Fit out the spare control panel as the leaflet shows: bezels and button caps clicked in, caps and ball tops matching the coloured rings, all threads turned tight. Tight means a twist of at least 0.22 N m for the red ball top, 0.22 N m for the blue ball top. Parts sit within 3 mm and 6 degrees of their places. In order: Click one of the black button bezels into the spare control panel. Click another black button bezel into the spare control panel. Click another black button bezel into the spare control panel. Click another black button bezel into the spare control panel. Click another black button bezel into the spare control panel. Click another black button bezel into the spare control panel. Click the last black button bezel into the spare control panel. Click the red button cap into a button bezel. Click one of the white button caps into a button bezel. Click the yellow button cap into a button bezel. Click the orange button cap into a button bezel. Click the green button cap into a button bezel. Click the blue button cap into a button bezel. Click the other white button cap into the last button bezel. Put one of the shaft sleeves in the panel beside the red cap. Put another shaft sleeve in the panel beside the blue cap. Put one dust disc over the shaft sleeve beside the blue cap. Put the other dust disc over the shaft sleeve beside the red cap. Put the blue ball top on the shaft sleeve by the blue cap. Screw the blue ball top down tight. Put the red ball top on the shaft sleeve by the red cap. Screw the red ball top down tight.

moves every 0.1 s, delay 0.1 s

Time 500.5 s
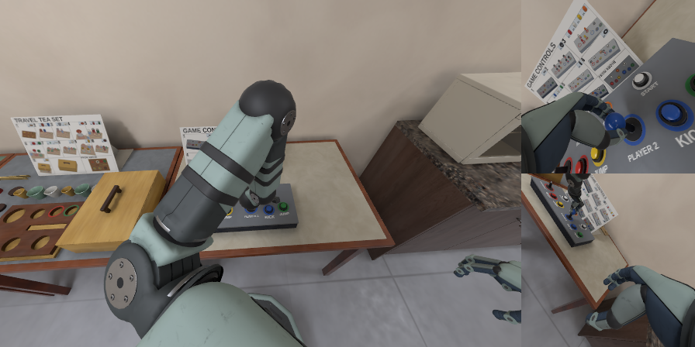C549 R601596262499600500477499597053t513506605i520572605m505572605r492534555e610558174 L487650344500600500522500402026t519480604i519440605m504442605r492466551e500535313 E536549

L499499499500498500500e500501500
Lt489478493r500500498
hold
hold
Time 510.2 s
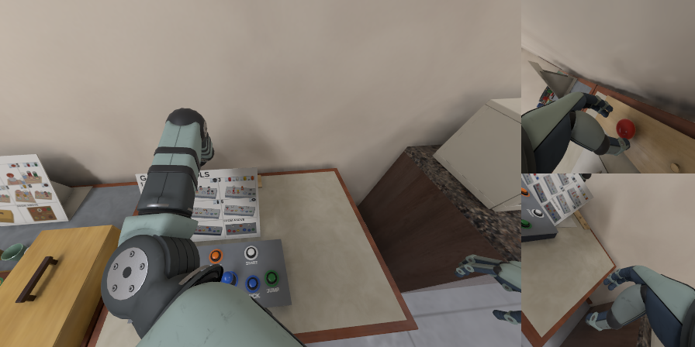C549 R601596262499600500478499597053t513506605i520572605m505572605r492534555e610558173 L413664383500600500598500478050t513492605i520429606m505429606r492466555e454560339 E536549

L500500500t500499500i500501500m500502500
L500506500t500495500i500504500m500505500
L501511500m500505500
L500514499i500504500m500506500
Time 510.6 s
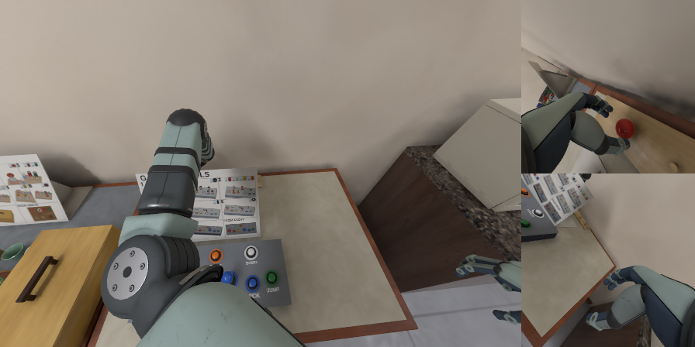C549 R601596262499600500478499597053t513506605i520572605m505572605r492534555e610558173 L413665384500600500598500478045t513490605i520431606m505432606r492466555e455563339 E536549

L500513499t500496500i500505500m500506500
L499509499t500496500i500505500m500506500
L499505499t500496500i500505500m500506500
Lt500496500i500506500m500506500
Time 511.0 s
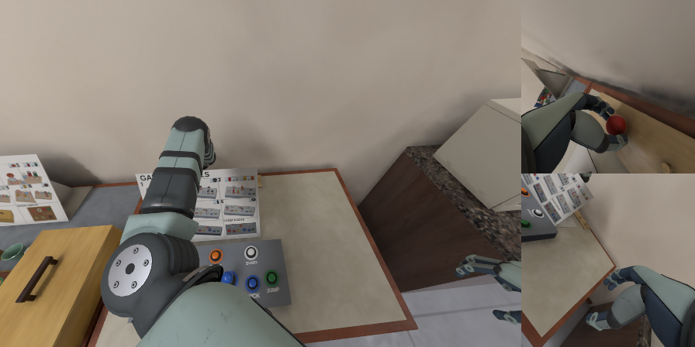C549 R601596262499600500478499597053t513506605i520572605m505572605r492534555e610558173 L413670384500600500598500478034t513485605i520437606m505440606r492466555e455567340 E536549

L500500499t499500500i500506500m500504500
Li500506500m500500499
L500500499i500506500m500500499
Lt500495499i500502499m500504499
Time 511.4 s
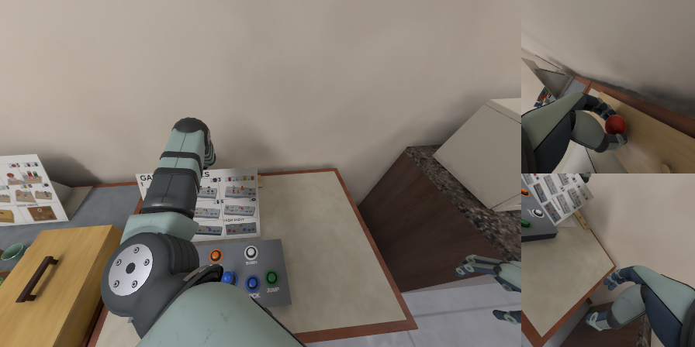C549 R601596262499600500478499597053t513506605i520572605m505572605r492534555e610558173 L413671384500600500598500478031t512486605i520443606m505441606r492466555e455567340 E536549

Lt501489498i499504498m500507498r500500498
Lt501485497i499505498m500508498
Lt501487498i499506499r500500497
Lt501487498
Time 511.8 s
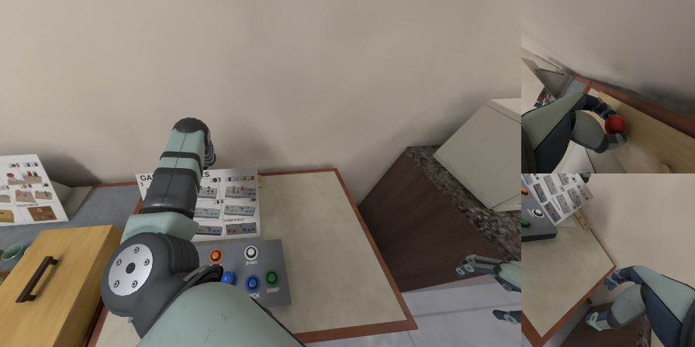C549 R601596262499600500478499597053t513506605i520572605m505572605r492534555e610558173 L413671384500600500598500478028t513484604i520443605m506443605r492466553e455567340 E536549

Lm499508498r500500498
L501499499t501487497i499507498r500500498
L501498498t501486497r500500498
Lm500508497r500500498
L500499499r500500498
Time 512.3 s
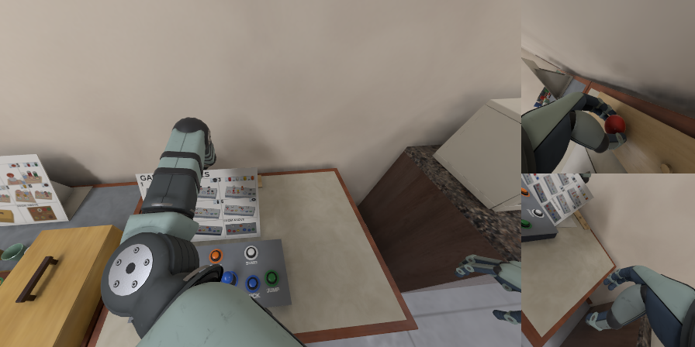C549 R601596262499600500478499597053t513506605i520572605m505572605r492534555e610558173 L414671383500600500598500478028t513484604i520443605m505443606r492466551e455566340 E536549

Lt501485497r500499498
Li499507498r500499498
L500495499t501484497m500508497
L500488499r500499499
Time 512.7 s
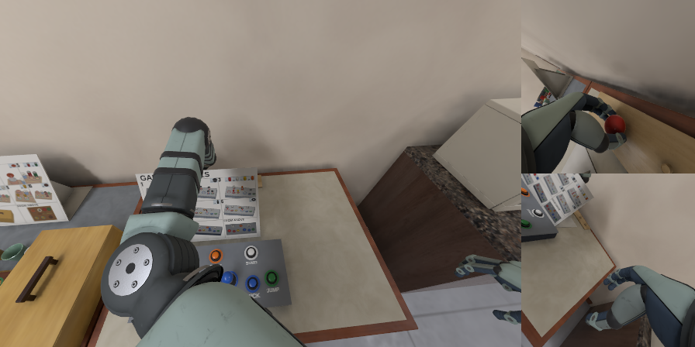C549 R601596262499600500478499597053t513506605i520572605m505572605r492534555e610558173 L414671383500600500598500478028t513484604i520443605m505443606r492465548e455567340 E536549

L500473499i499508498r500499499
L499456498t501483496m500509497
L500445497
L500443496t501482496
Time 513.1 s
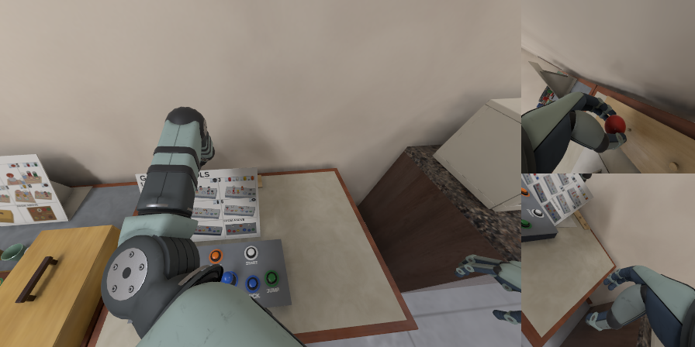C549 R601596262499600500478499597053t513506605i520572605m505572605r492534555e610558173 L414657383500600500598500478027t513484605i520444605m505443606r492464547e454552336 E536549

L500442496
L500442496
L500442496
L500443495
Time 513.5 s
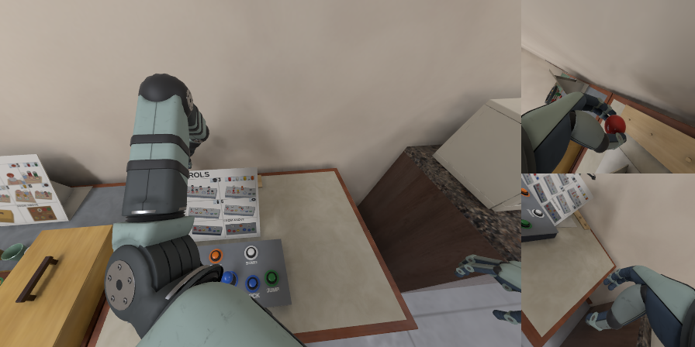C549 R601596262499600500478499597053t513506605i520572605m505572605r492534555e610558173 L414633382501600500598499478027t513483605i520444605m505443606r492464547e453533328 E536549

L500443495
L501443495
L501445495
L501447494
